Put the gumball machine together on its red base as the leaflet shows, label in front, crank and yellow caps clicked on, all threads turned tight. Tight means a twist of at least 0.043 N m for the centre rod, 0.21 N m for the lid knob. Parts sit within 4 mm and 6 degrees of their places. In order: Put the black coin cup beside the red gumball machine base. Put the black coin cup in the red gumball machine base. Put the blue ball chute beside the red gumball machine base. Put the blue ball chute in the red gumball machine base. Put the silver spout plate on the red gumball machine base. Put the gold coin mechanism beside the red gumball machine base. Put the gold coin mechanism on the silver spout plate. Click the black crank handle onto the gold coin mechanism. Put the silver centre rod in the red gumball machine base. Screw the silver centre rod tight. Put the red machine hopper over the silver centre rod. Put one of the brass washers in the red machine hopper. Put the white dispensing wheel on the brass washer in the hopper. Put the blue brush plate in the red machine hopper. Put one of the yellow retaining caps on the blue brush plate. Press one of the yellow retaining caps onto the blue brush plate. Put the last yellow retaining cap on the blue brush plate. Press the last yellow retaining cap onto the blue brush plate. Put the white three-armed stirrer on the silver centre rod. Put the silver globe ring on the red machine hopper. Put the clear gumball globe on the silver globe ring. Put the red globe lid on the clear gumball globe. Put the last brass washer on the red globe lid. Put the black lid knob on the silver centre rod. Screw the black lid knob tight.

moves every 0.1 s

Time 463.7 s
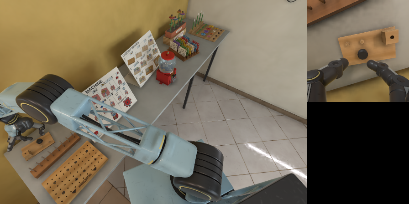C552 R320709349501600500413501451040t500467676i530625657m500530678r470625657e419588322

hold
R499501500
hold
hold
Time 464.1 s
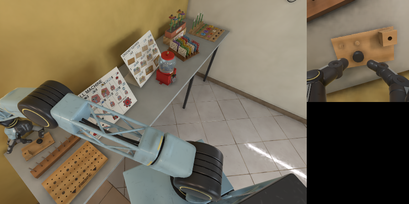C552 R318712348500600500413500451040t500467676i530625657m500530678r470625657e418592321

R499512500
R499523500
R500527500
R499518500
